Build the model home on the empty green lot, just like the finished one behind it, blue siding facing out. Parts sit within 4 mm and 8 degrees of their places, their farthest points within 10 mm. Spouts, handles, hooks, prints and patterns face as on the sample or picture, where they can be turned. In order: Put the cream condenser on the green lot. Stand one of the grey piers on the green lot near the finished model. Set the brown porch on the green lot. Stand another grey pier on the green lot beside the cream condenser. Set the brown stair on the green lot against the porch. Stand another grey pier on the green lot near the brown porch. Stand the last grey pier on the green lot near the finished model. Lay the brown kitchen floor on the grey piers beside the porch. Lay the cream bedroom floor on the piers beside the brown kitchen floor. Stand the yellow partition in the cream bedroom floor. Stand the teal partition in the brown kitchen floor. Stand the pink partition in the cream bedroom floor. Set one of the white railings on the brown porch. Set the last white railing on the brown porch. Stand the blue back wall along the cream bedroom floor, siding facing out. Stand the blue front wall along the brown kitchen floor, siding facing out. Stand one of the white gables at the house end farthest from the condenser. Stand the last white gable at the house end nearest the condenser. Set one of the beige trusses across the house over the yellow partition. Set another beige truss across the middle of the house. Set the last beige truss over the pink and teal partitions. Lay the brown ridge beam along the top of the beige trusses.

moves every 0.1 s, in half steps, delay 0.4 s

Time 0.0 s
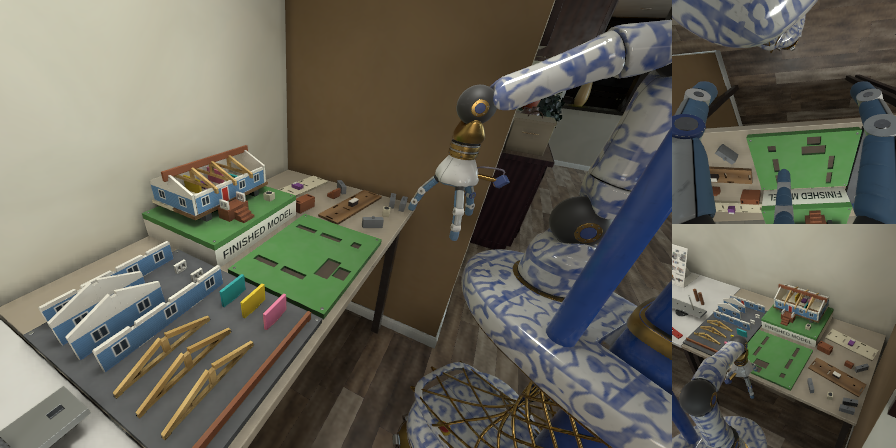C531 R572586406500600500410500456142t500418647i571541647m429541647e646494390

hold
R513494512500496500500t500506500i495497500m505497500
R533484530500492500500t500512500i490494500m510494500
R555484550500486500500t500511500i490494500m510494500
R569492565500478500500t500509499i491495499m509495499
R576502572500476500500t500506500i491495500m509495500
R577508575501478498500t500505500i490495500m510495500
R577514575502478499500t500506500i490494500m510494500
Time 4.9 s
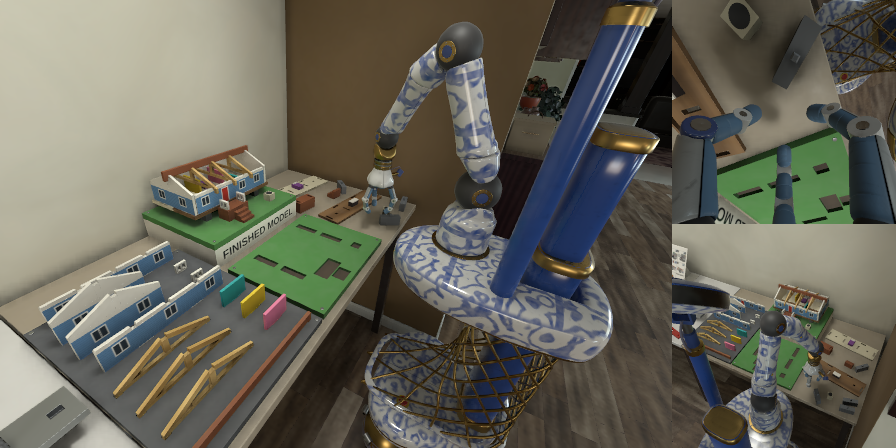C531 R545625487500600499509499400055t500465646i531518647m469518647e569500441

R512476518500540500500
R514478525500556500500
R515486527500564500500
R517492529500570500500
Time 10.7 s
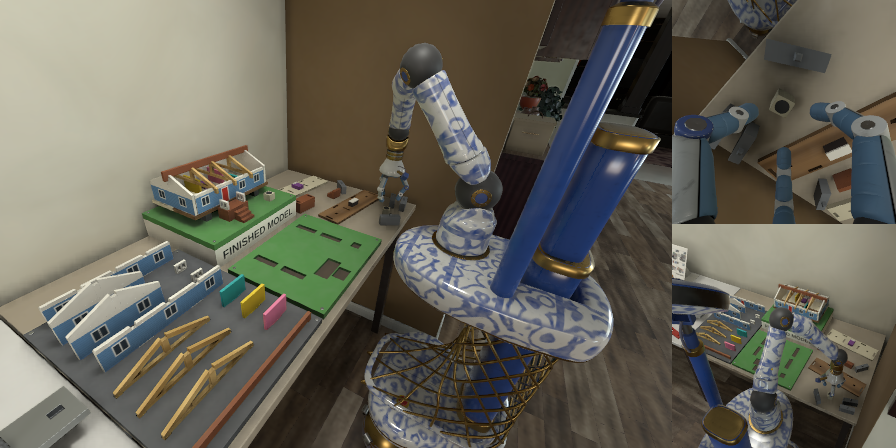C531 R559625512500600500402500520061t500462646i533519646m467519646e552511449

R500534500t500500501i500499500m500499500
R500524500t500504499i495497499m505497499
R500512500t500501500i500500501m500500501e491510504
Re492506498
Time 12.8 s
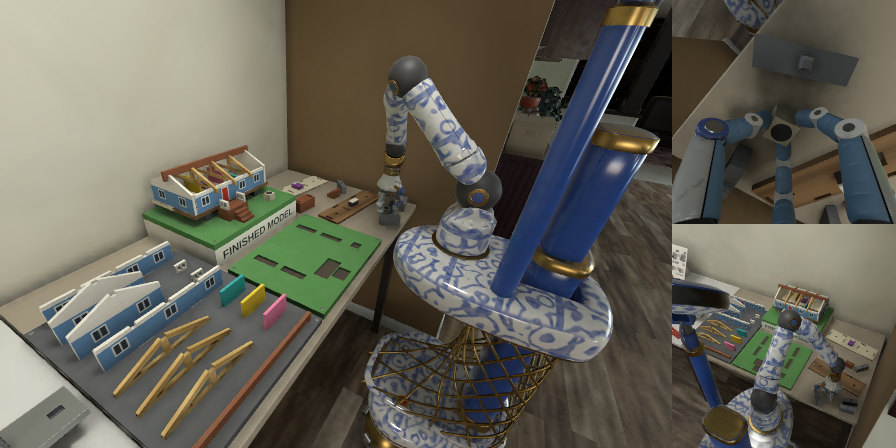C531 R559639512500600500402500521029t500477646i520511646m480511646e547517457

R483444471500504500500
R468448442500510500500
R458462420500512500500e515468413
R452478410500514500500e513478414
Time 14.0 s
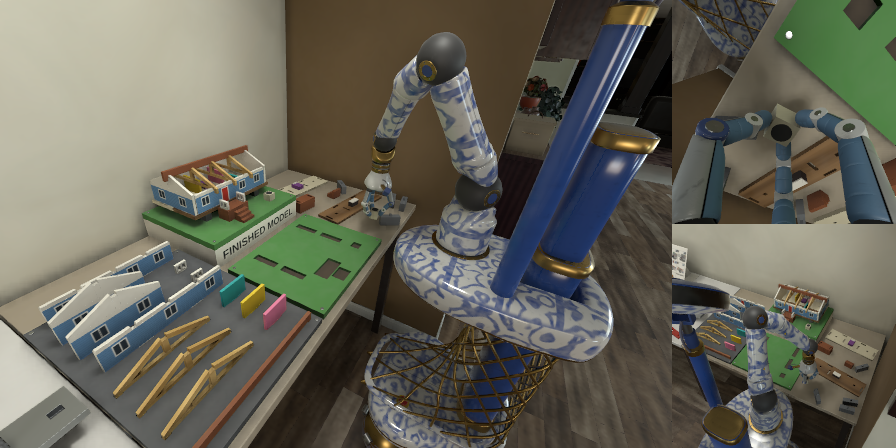C531 R541625479499600500407499537029t500477646i520511646m480511646e555506424

R463524432498510501500m509497496
R475524454
R486516475
hold
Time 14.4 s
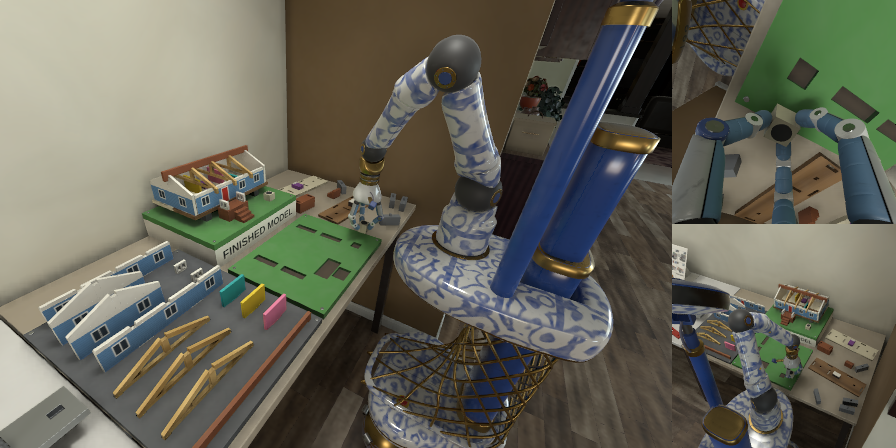C531 R530628459499600500411499546029t500477646i520511646m480511646e557507410

hold
hold
hold
R500500500500502500500
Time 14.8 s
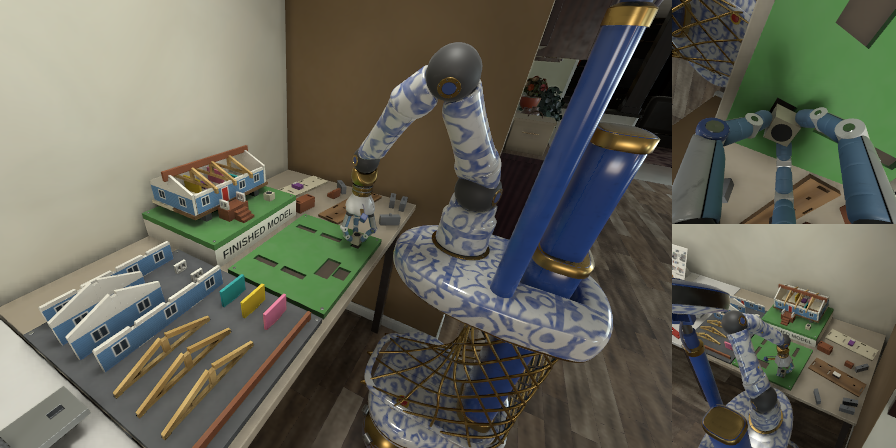C531 R526632450499600499413499548029t500477646i520511646m480511646e556510403

R500504500
R501506498498502499500
R502508499
R500510500
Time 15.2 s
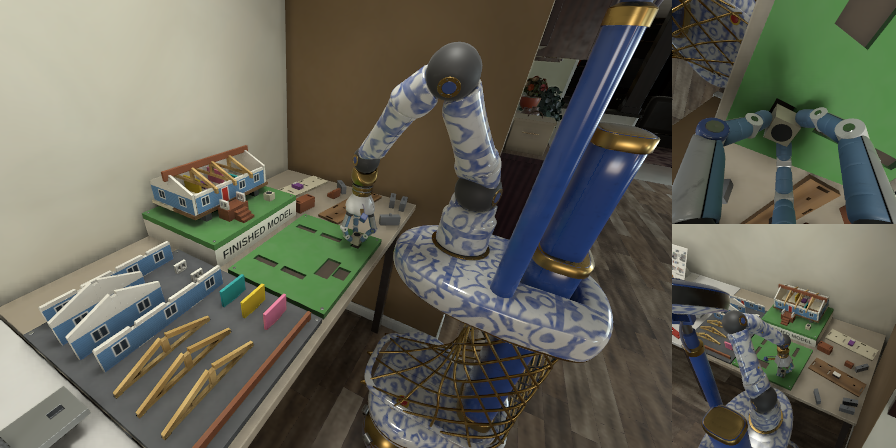C531 R526632450498600499413499549029t500477646i520511646m480511646e556510403

R500512500
R500512500
R502510501
R500508500
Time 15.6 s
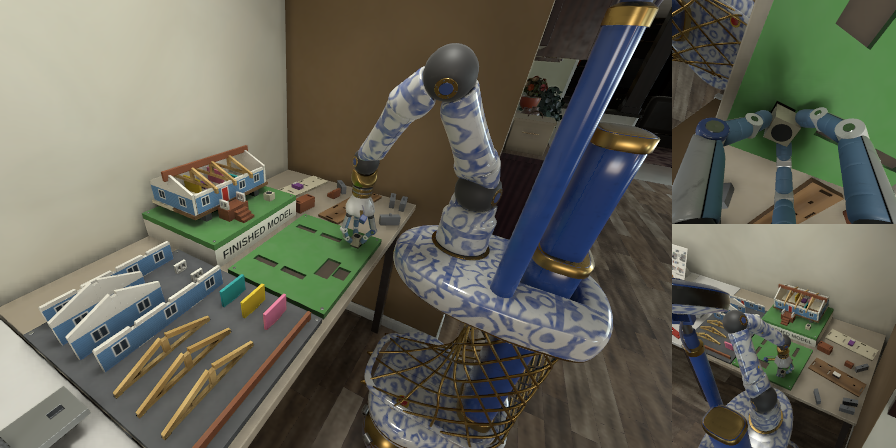C531 R526634450499600498413500550029t500478646i520511646m480511646e555511404

R500506500
hold
hold
R500502500501500498500t500504498i493497497m506497498
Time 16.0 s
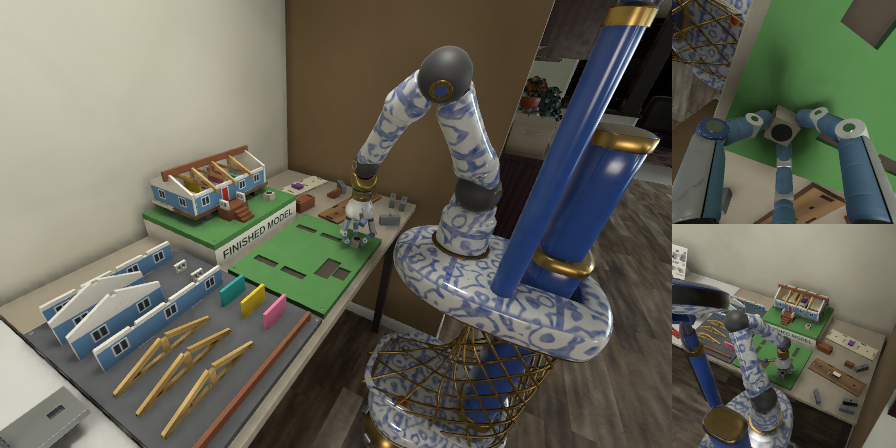C531 R526636450499600498413500550029t500478646i520511646m481511646e553512405

R500500500t500501500i498499500m502499500
Rt500499500i501500500m499500500
Rt500498500i501501500m499501500
Rt500498500i501501500m498501500
Rt500497500i502501500m498501500
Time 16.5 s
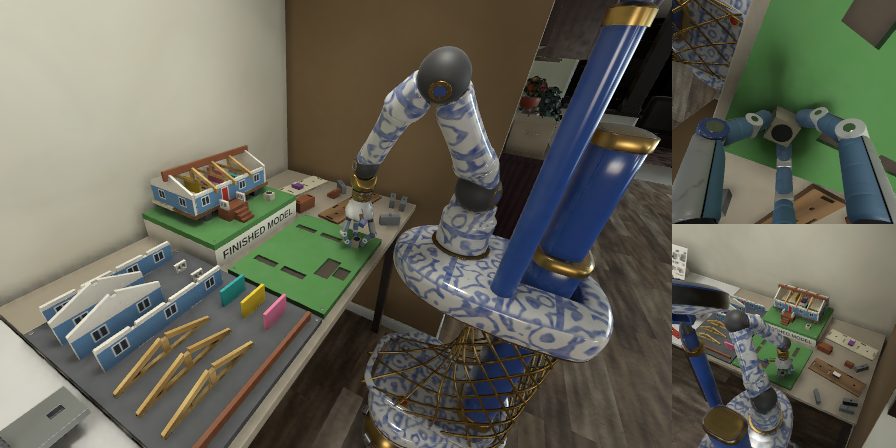C531 R526636450499600498413500550029t500478645i520511646m481511645e552512404

Rt500496500i504502500m496502500
Rt500497500i503502500m497502500
Rt500497500i503502500m497502500
hold
Rt500498501
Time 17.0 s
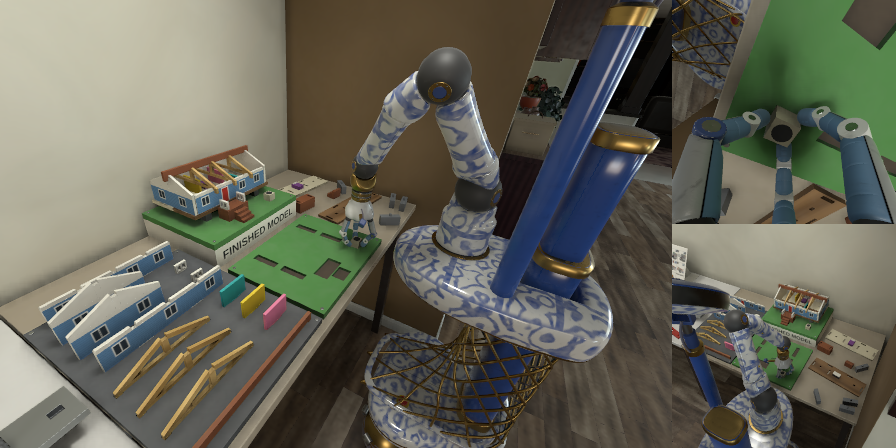C531 R526637450499600498413500550035t500474646i522512646m478513646e552512404

Ri501501500m499501501
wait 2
R500468500t500498500i502501500m498501500e523486492
R503436505t500495500i504503500m495502500e549472488
R517426529e550468505
R532438558500502500500i503502500e537472525
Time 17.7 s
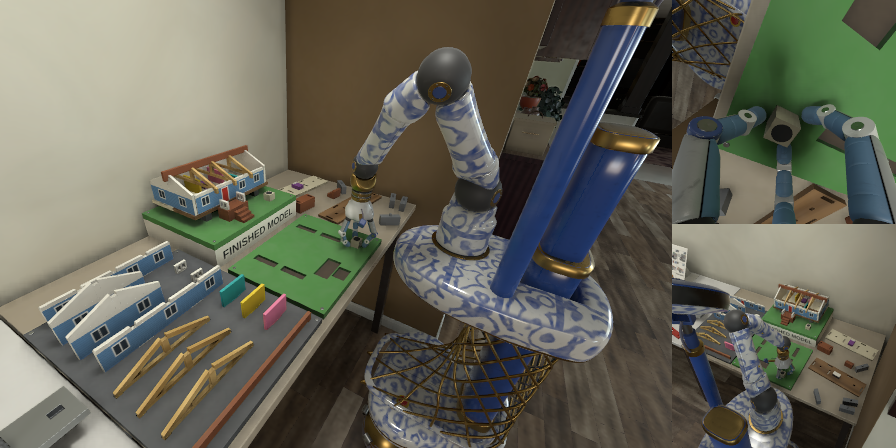C531 R526637450499600498413500550045t500470647i526515646m474515647e552512404

R546458583500514500500m499501500e512482539
R559478595501528498500e490494545
R565492596501546498500e471504546
R568502593501558498500e458514547
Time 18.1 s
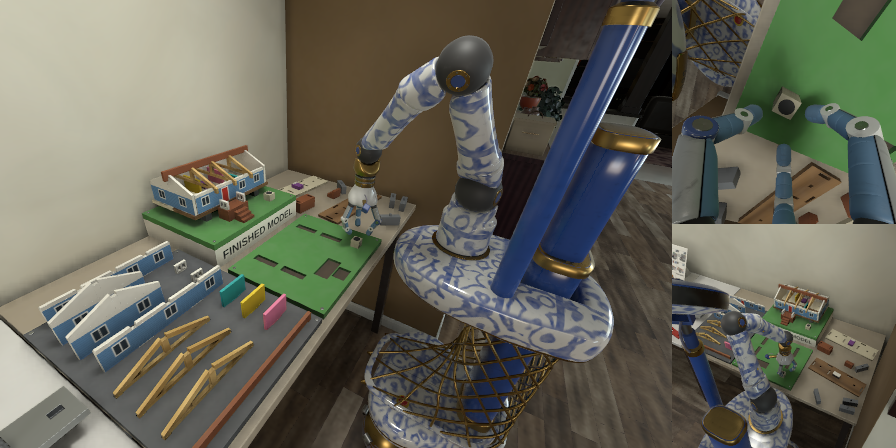C531 R528624454499600498413500550053t500465647i530517647m470517647e560507404

R569508589503566497500
R571512584503568497500
R565516572502566499500
R560520562502562499500
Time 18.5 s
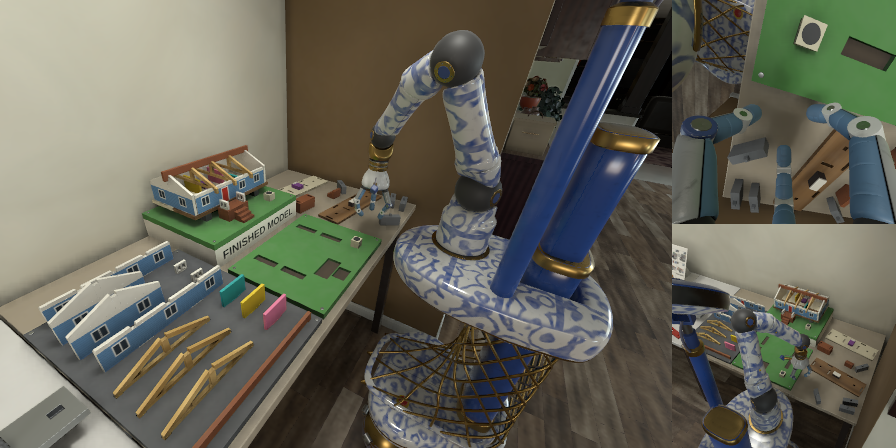C531 R540620473498600498428501569055t500465647i531518647m469518647e559505413

R549526549501548496500e459530553
R536526535501534498500e467528545
R520518518502518501500
hold
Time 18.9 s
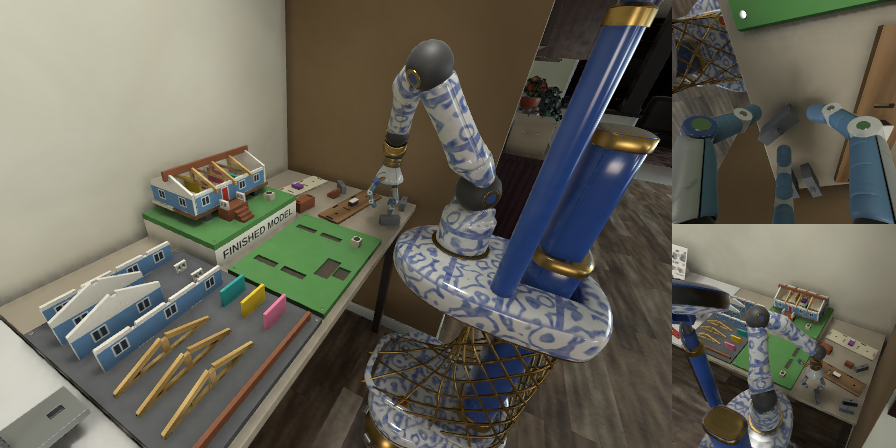C531 R554623490499600499469501595055t500465647i531518647m469518647e550509425

hold
R500500500
R500502500t500503500i498498500m503498500
R500512500t500505500i496497500m505497500
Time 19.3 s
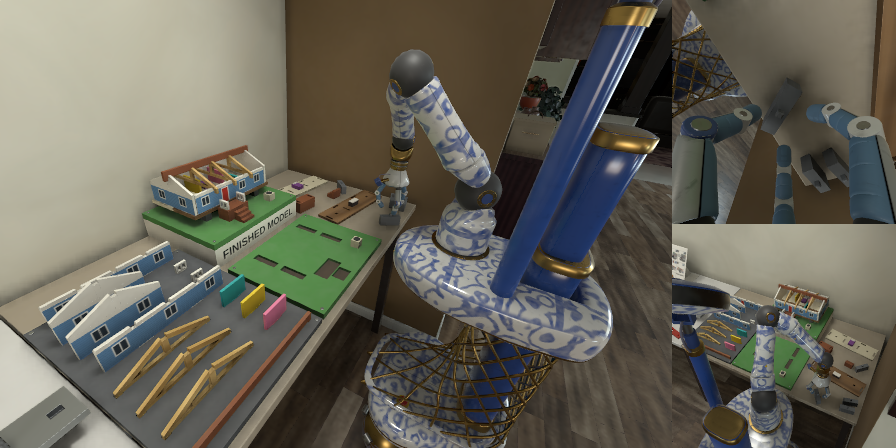C531 R560628496499600499490501599055t500465647i531518647m469518647e544514435

R499524502501498498500t500505500
R499532502t500505500i496498500m505497500
R500534500t500505500i496498500m505497500
R500530500t500505500i496498500m505497500
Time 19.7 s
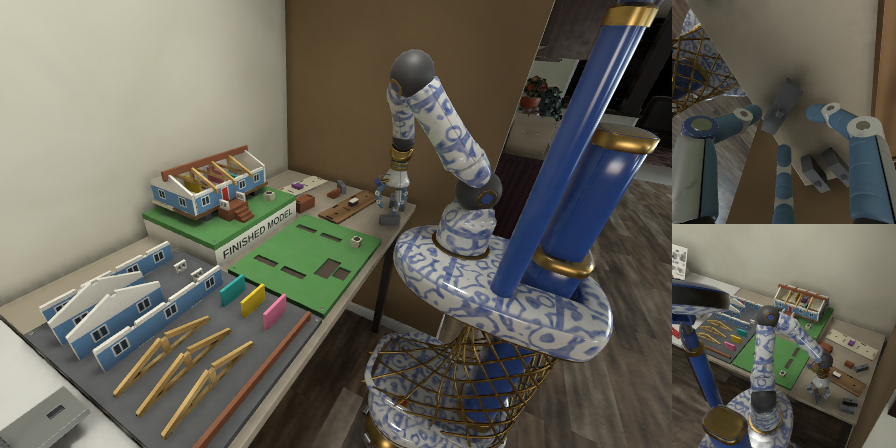C531 R560628496499600500489500599052t500466647i530517647m471517647e544514435

R500522500t500505500i496498500m505497500
R500512500t500505500i496498500m505497500
Rt500505500i496498500m505497500
Rt500500499i496498500m501499500
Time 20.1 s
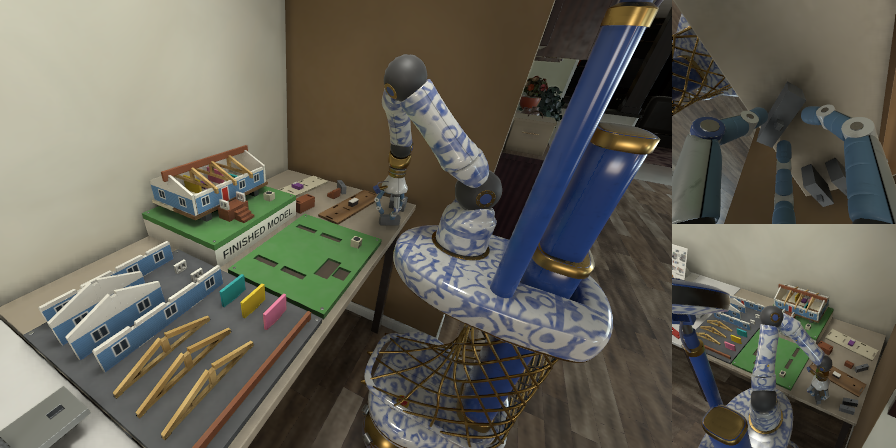C531 R560635496500600500489500599040t500473647i525514647m476514647e542517439

Rt500499500i495497500
hold
Ri495497499m500500499
Ri494496499
hold
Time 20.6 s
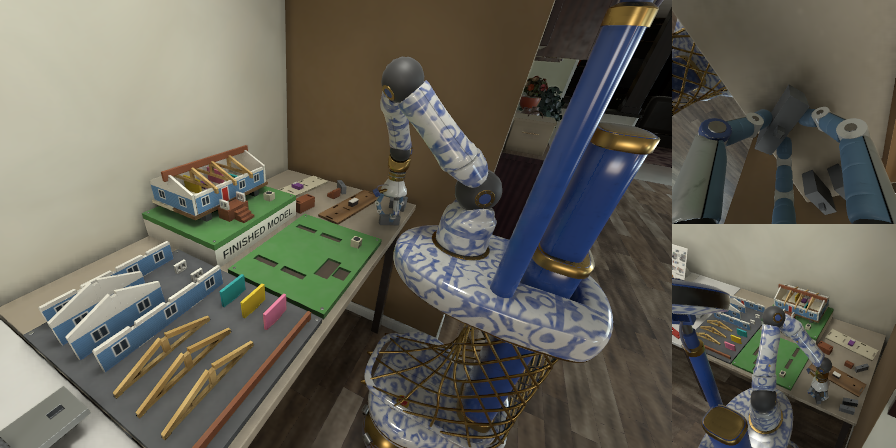C531 R560637496500600500489500599031t500477647i521513647m481512647e541518441

Ri495496499
Ri494496499
Ri494496499
Ri494496499
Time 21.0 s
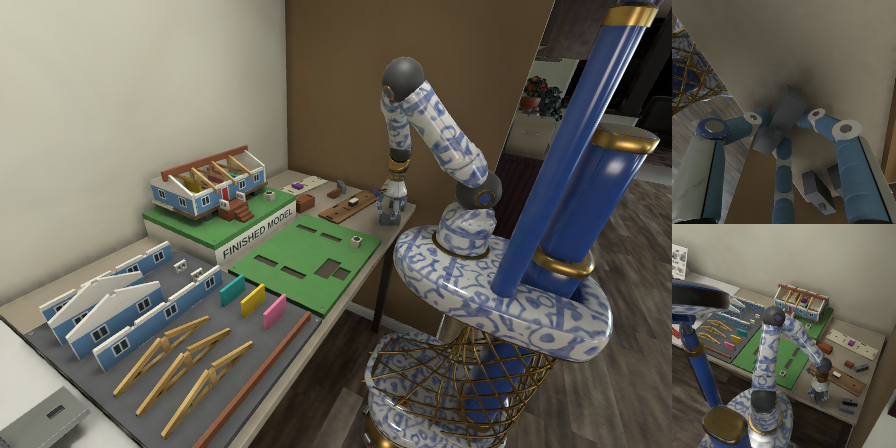C531 R560637496500600500489500599029t500475647i518511647m481511647e541518441

Ri493495498
Ri493495498
Ri493495498
Ri493495498
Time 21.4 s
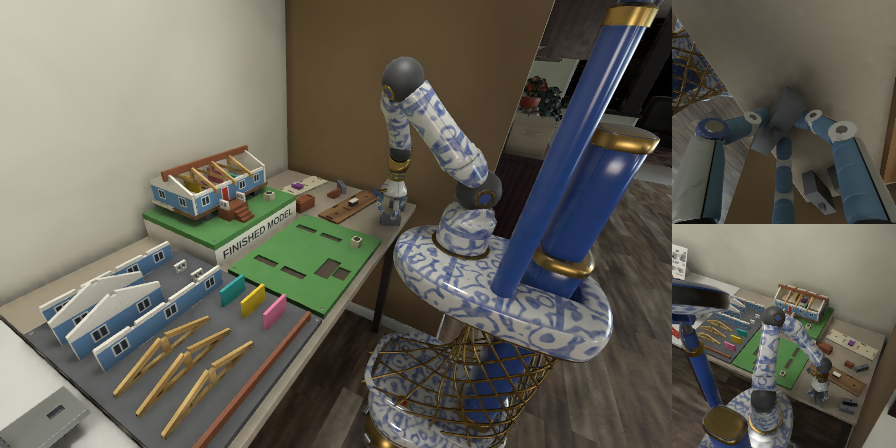C531 R560637496500600500489500599028t500474647i516510648m481511646e541518441

Ri492494498
hold
Ri492493498
Rt500508497i490492494m506497498
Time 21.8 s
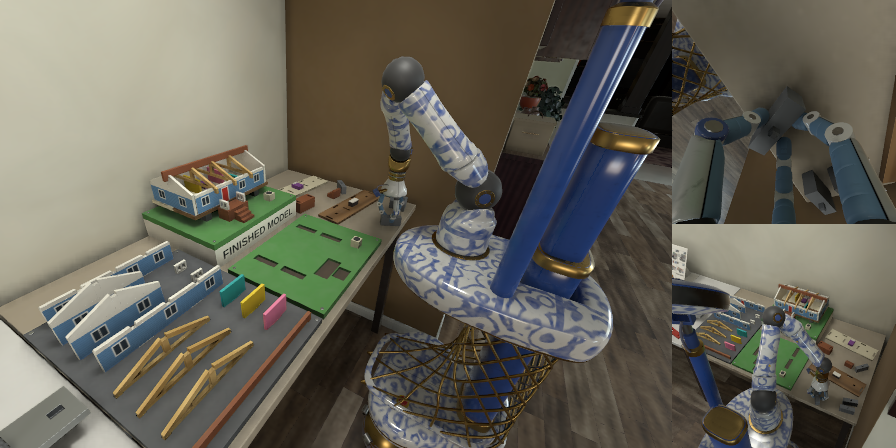C531 R560637496500600500489500599028t500473648i513509648m481511646e541518441

Rt500519492i478485484m518489490
Rt500529486i468479472m529483481
Rt500530484i469476469m526485480
Rt500530484i474477474m521487484
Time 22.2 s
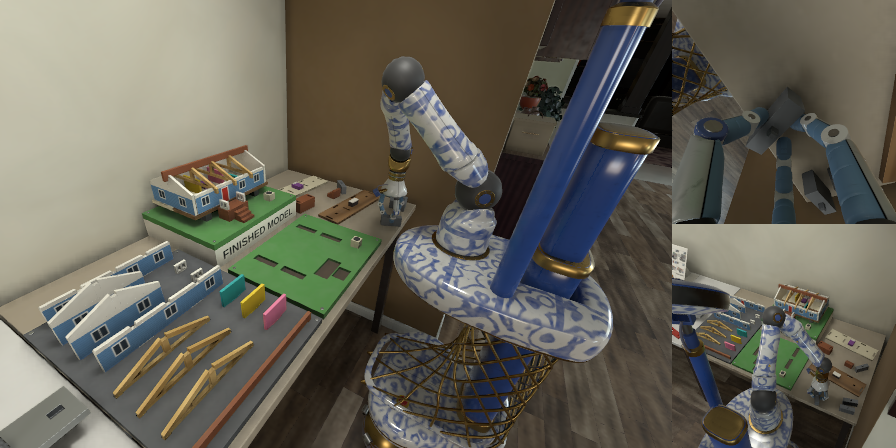C531 R560637496500600500489500599027t500473648i511508649m481511646e541518441

Ri476477475
Rt500523489i481482482m516490488
R500498500t500508497i493493495m506496497
Rt500499500i501500500m499500500
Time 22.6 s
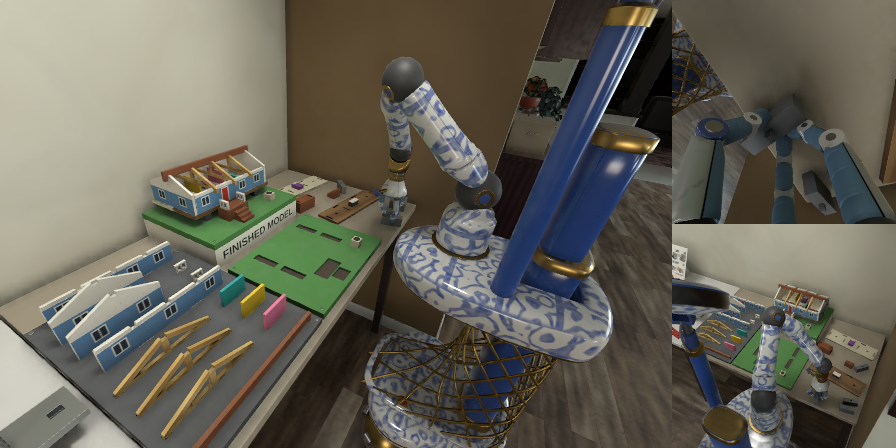C531 R560637496500600500489500599014t500475647i501509645m491506642e541518441

R500498500t500499500i501500500
Rt500498500i501500499m498501500
Ri501500499m498501500
Rt500495499i507502499m494504501
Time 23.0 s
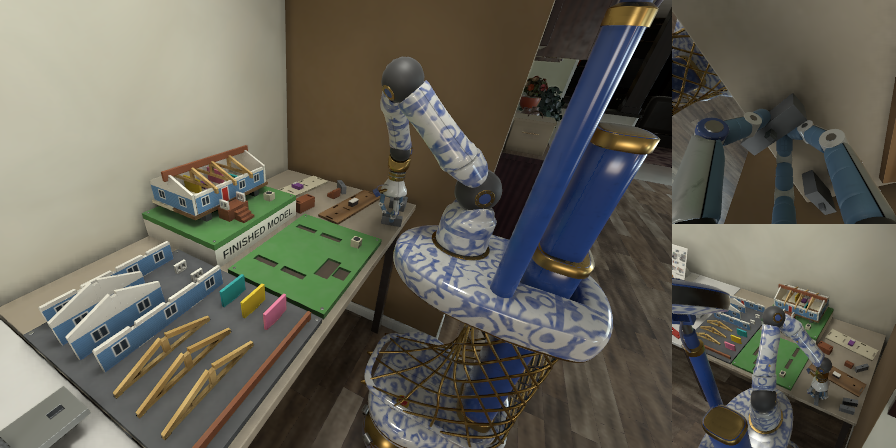C531 R560637496500600500489500599015t500475647i502510645m490506642e541518441

Rt500489499i521507500m487508503
Rt500485500i528509502m481511504
Ri524508502m483509503
Rt500495500m488506502
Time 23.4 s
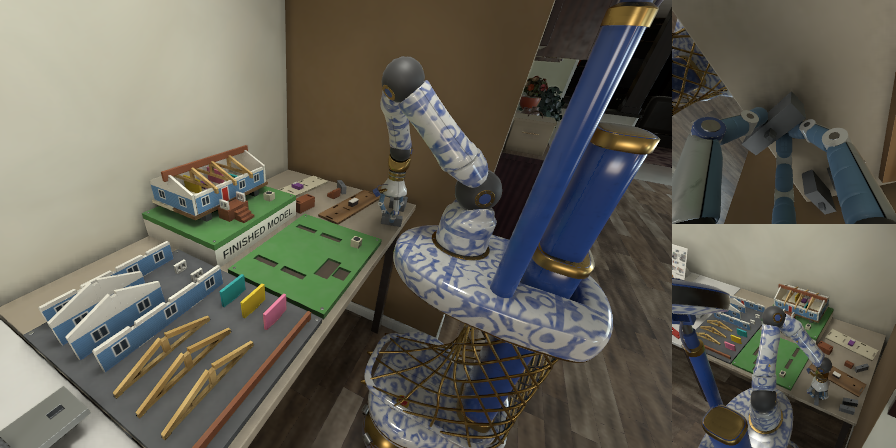C531 R560637496500600500489500599020t500472647i504511645m488507642e541518441

Rt500501500
R500498500t500503500
R500488500t500503500i502500500
R500476500
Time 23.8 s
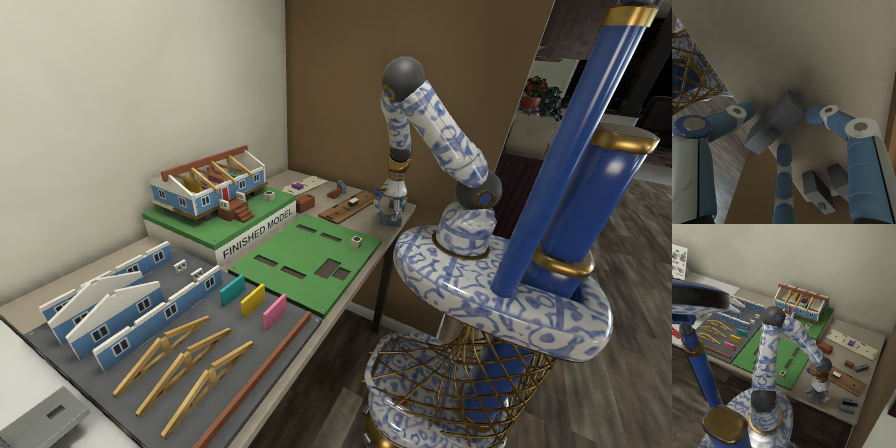C531 R560637496500600500489500599059t500457647i530519647m470517646e541518441

R500462500
R500452500e515482469
R500444500e516482465
R500446500e517484467
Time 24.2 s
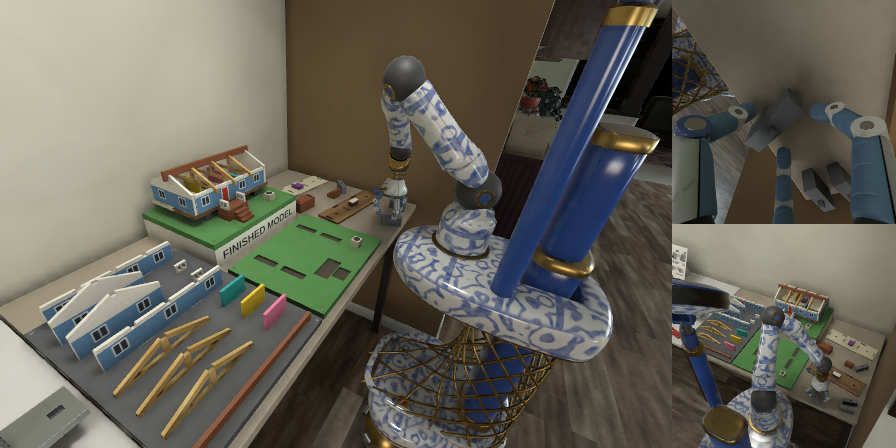C531 R560635496500600500488500599063t500460647i534520647m467519647e541517440

R500466500e512490480
Re504498495
hold
R500500500
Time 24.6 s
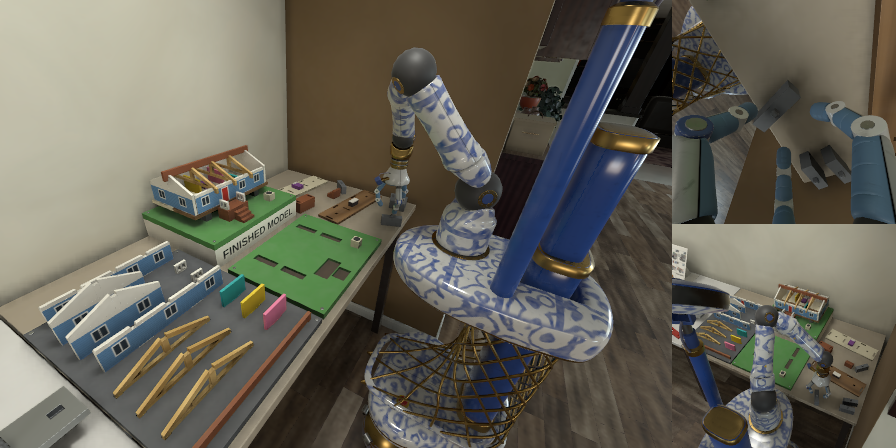C531 R560625496500600500489500599063t500460647i534520647m466519647e545513434

R500500500500502500500t500503500i498498500m502499500
R502502499500508500500t500504499i495497499m504498499
R504506499500516500500t500512497i485491496m515491496
R507514498500522500500t500502500i498499500m502499500
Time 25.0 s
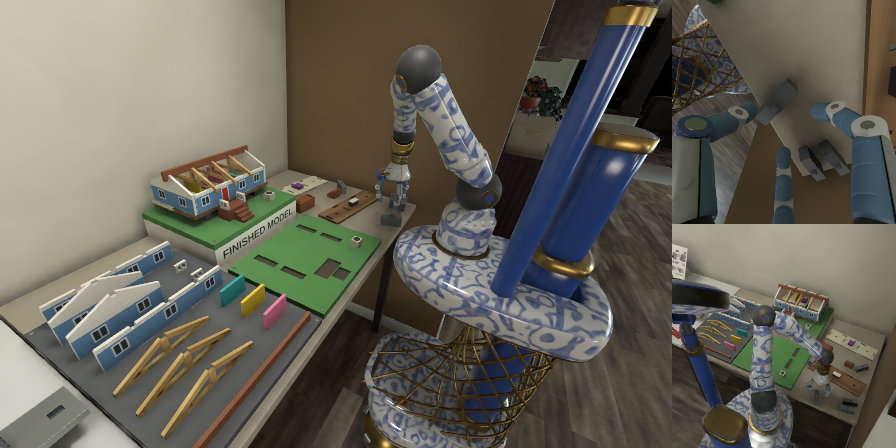C531 R560622496500600500489500599063t500460647i534520647m466519647e546512432

R507520496498524499500t500509498i490494497m511494497
R505522495498520499500t500496502i506504502m494504502
R505518497500516500500
R504510499
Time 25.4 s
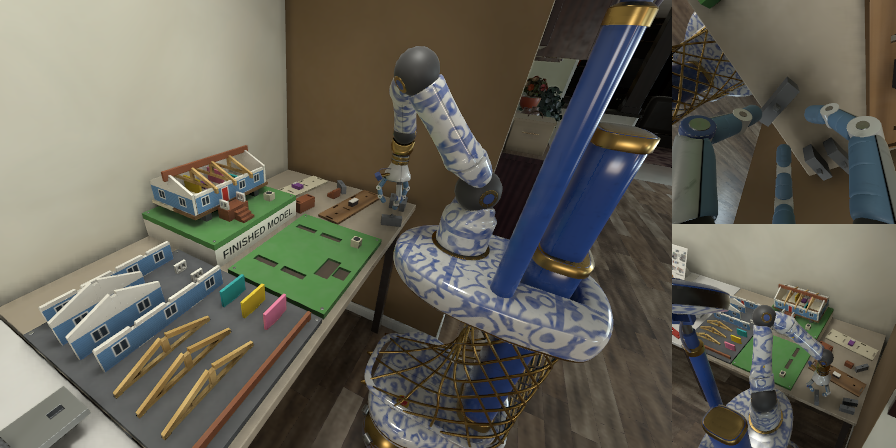C531 R561623496500600500497500600045t500468645i526515645m474515645e546512432

R502504501
Rt500499500
hold
R500502500t500503500i498498500m502499500
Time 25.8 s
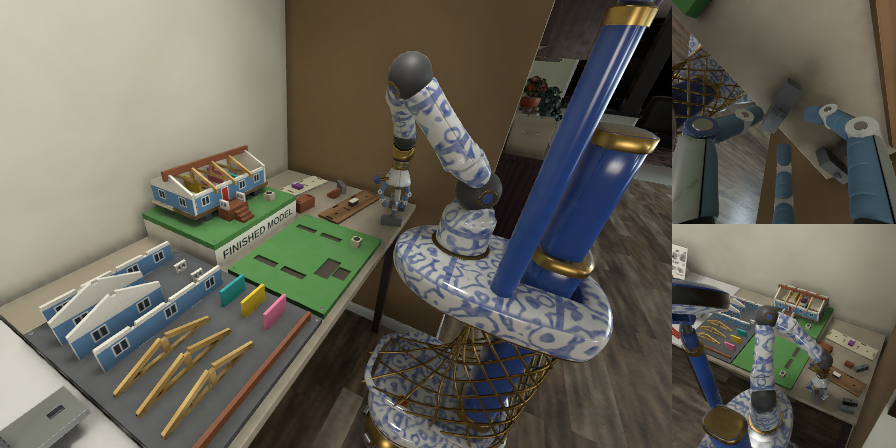C531 R562627495500600499510501599051t500466647i529517646m471517646e543515434

R500512500t500505500i496497500m504497500
R500524500t500505500e488512515
R500534500t500505500i496498500m504497500e485516523
R500536500t500505500i496498500m504498500e489518526
R500530500t500505500i496498500m504498500e490516520
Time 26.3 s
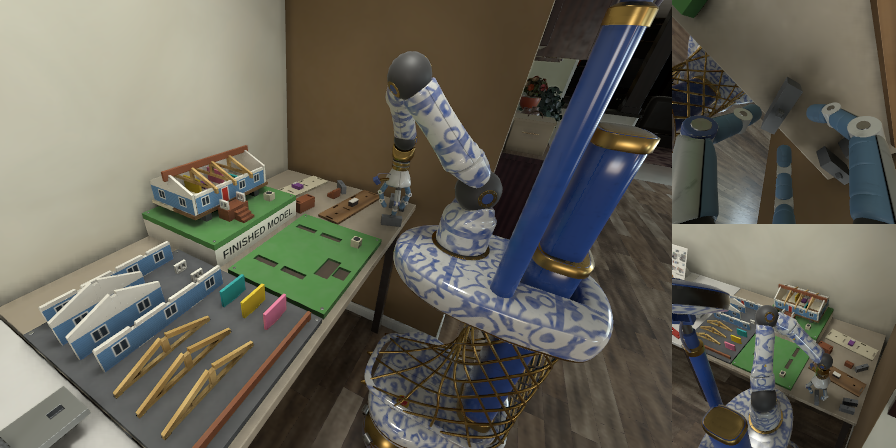C531 R562628495500600499511501599054t500465647i531518647m470518646e543515434

R500522500t500505500i496498500m504498500e492512514
R500512500t500505500i496498500m504498500
Rt500505500i496498500m504498500
R500500500t500503500i496498500m504498500
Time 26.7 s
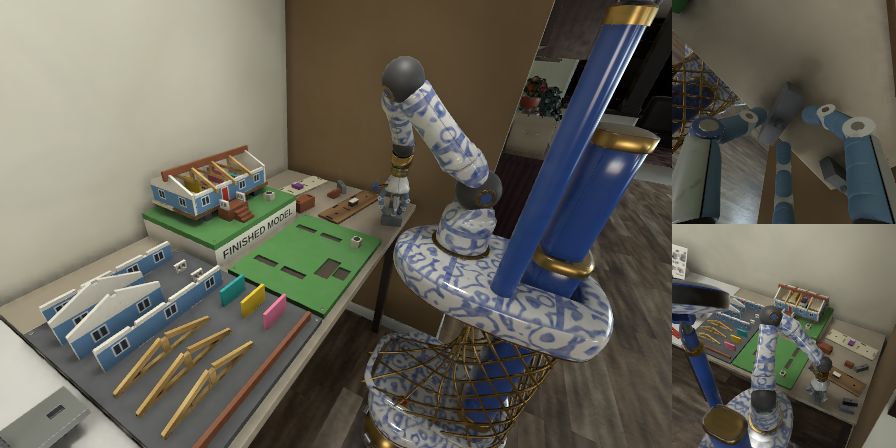C531 R562634495500600499511501599042t500472647i526515647m475514646e540518439

Rt500500499i495497500m500499500
hold
Ri494496499
Ri494496499
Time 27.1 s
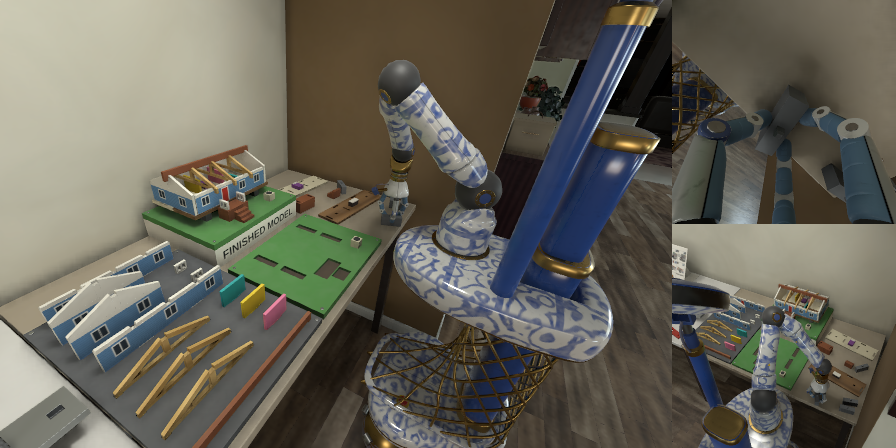C531 R562637495500600499511501599032t500478647i522513647m479513647e539519440

Rt500501500i494496499m500501500
Rt500501500i494496499
Rt500501500i494496499
Ri493496499
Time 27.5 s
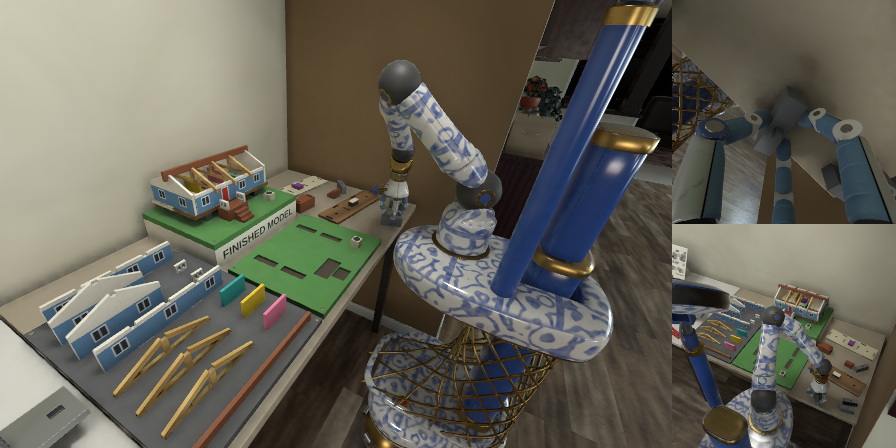C531 R562637495500600499510501599031t500476647i519511647m479512647e539519440

Ri493495499
Ri493495498
Ri492494498
Rt500502499i492494498
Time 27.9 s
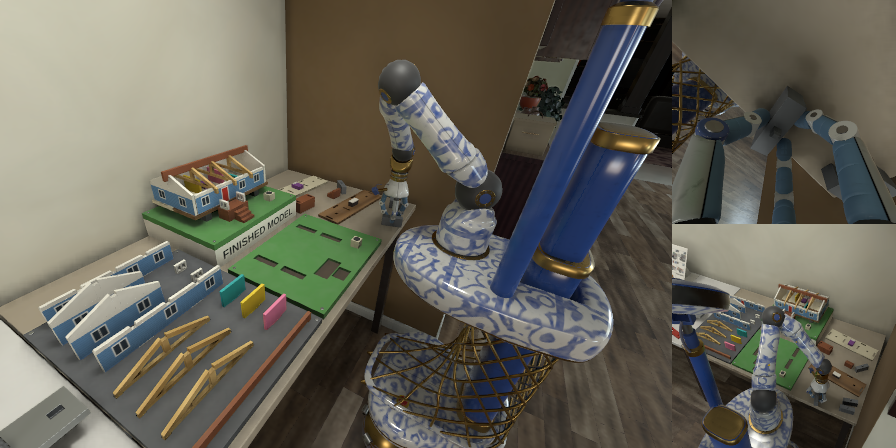C531 R562637495500600499510501599030t500475647i516510648m479513647e539519440

Ri492494498
Ri491493498
Rt500508497i490492494m506496497
Rt500519493i478485484m519489490
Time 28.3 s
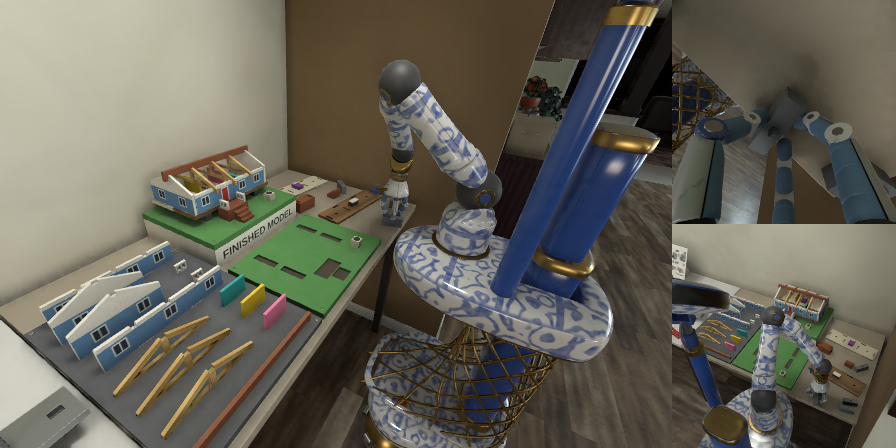C531 R562637495500600499510501599029t500474647i513509649m479513647e539519440

Rt500528487i469479472m529483481
Rt500530484i469477469m527484481
Rt500530484i474476473m520488485
Ri476477475
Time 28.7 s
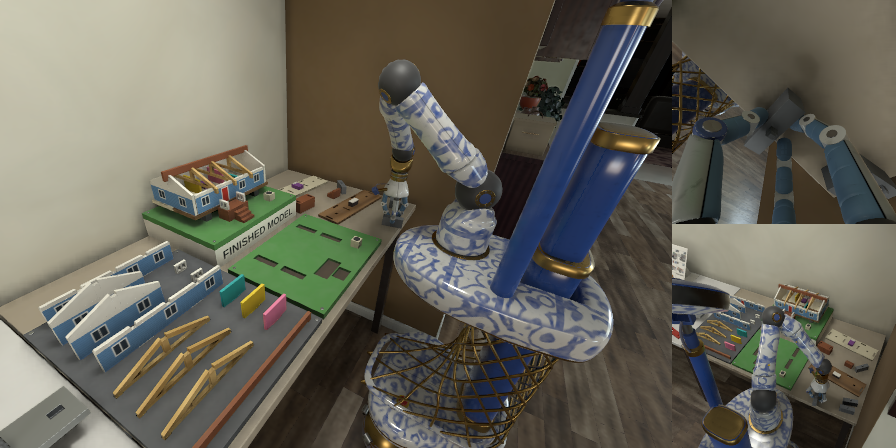C531 R562637495500600499510501599025t500473647i509509649m482511645e539519440

Rm521487485
hold
Rt500522489i481481482m516490489
Rt500508497i493493495m506496497
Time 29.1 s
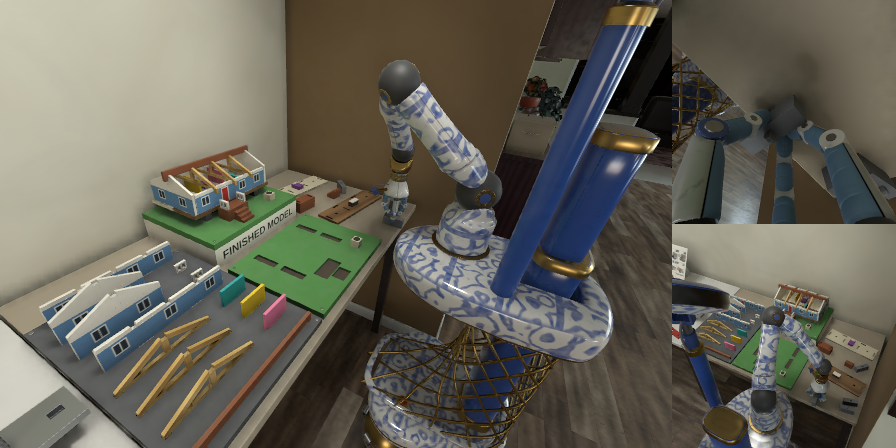C531 R562637495500600499510501599014t500476646i501510645m491506641e539519440

R500498500t500499500i501500500m499500500
Rt500499500i501500500m499501500
Rt500499500i501500499m498501500
Rt500499499i501500499m498501500
Rt500495499i507502499m494503501
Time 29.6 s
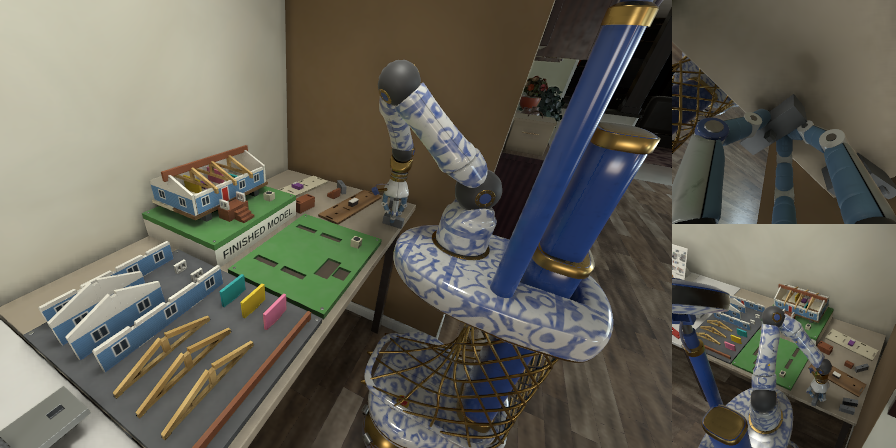C531 R562637495500600499510501599015t500475647i501510645m491506641e539519440

Rt500488499i521507500m486508503
Rt500485500i529509501m480511504
Ri524508502m482510504
Rt500496500i515504501
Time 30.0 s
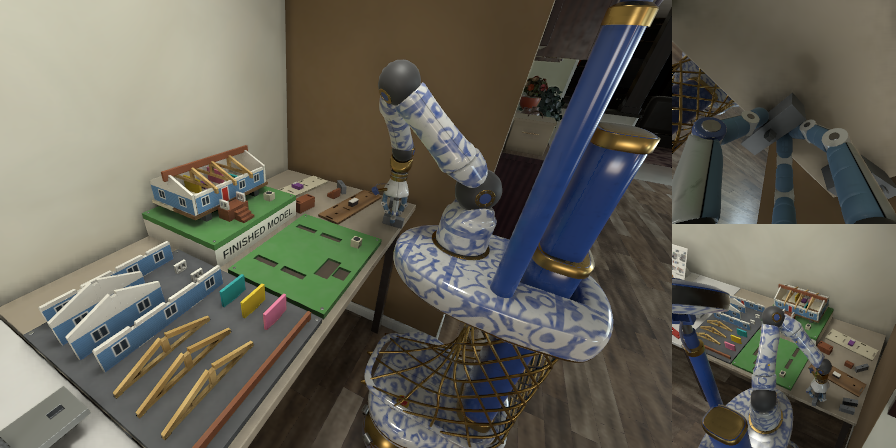C531 R562637495500600499510501599019t500472647i503511645m489507641e539519440

R500498500t500501500
R500488500t500503500
R500476500
R500462500
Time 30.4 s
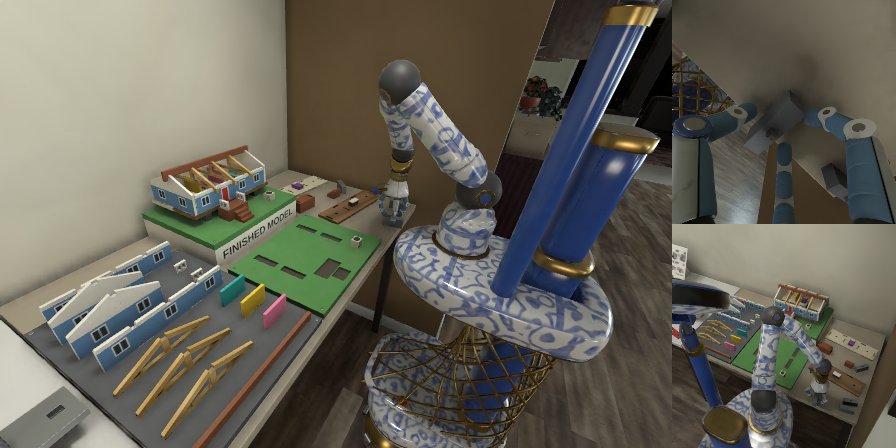C531 R562637495500600499510501599056t500458646i528519646m472517645e539519440

R500450500
R500444500
R502446501e515484469
R500468500e507494481
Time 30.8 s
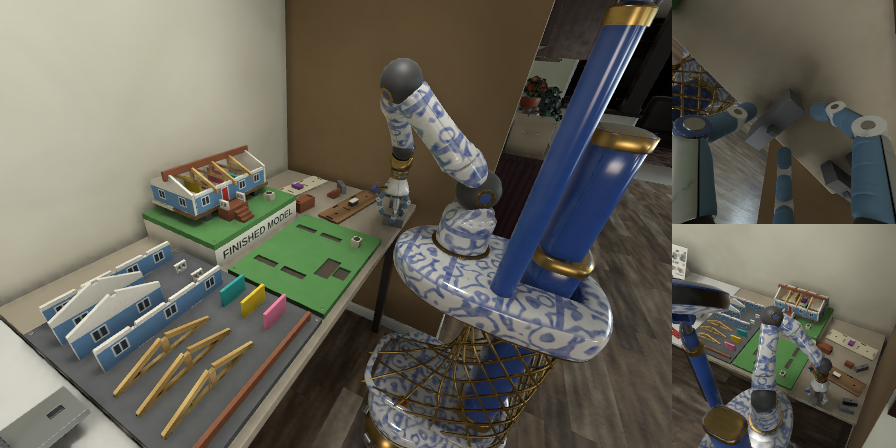C531 R562635495500600499510501599063t500460646i534520646m466520647e540518439

R500488500e502500492
Re500502500
hold
R500500500499502502500t500502500i498499500m502498500
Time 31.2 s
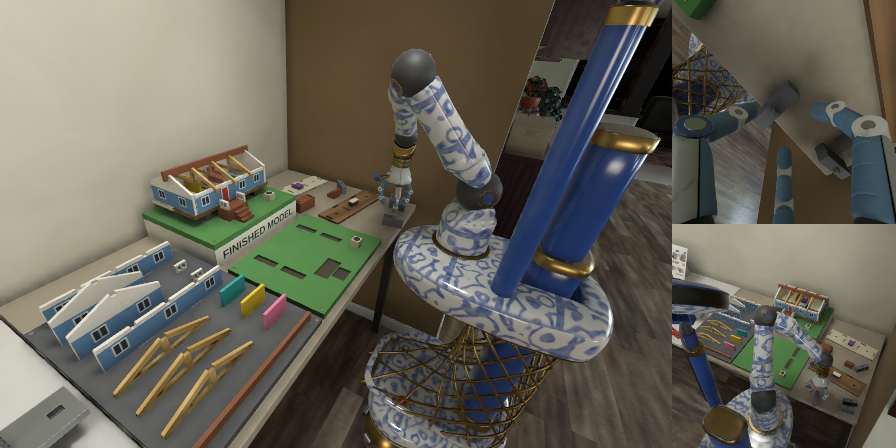C531 R562624495500600499510501599063t500460646i534520646m466520647e544513432

R502502499499510502500i497498500m503498500
R505506497500518500500t500512498i485491496m515491496
R505514495500524500500t500503500i498499500m502499500
R506520493500526500500t500509498i489494497m511494497
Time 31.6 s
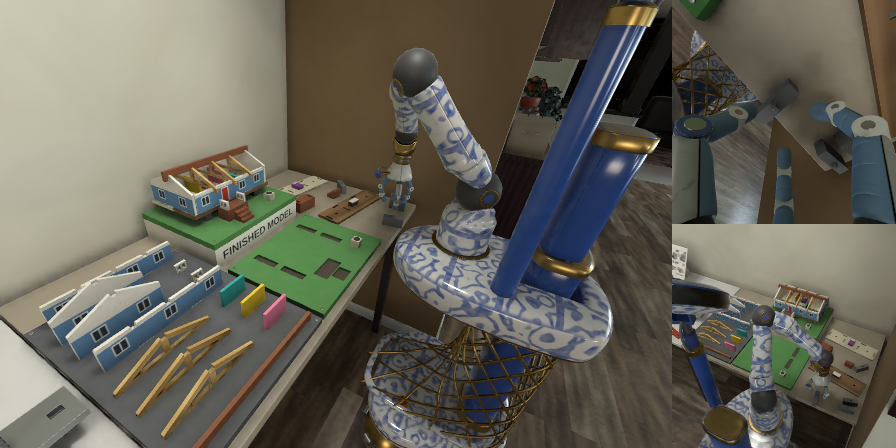C531 R562622495500600499510501599063t500460646i534520646m466520647e545513431

R507522496500524500500t500496501i505503502m494503502
R505520497500518500500t500497501m495503501
R503512497500510500500
hold
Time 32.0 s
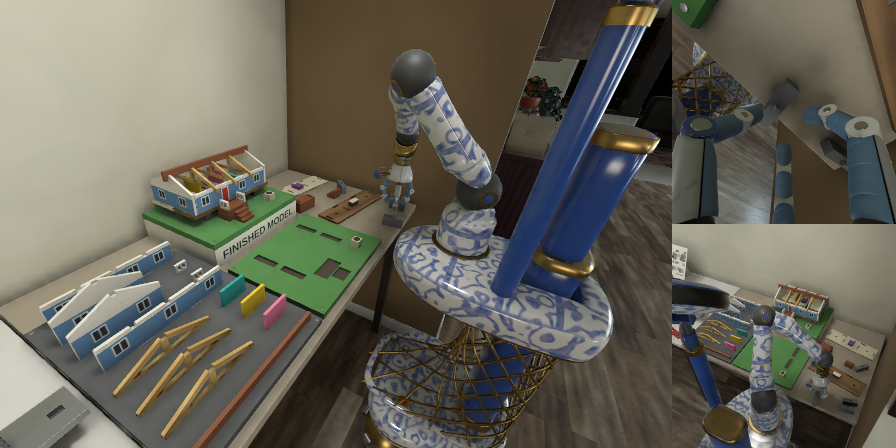C531 R563624495499600499522501598044t500468645i525515645m475514645e544514432

hold
hold
R499512502t500503500i498498500m502499500e490510508
R499526502t500505500i496497500m504498500
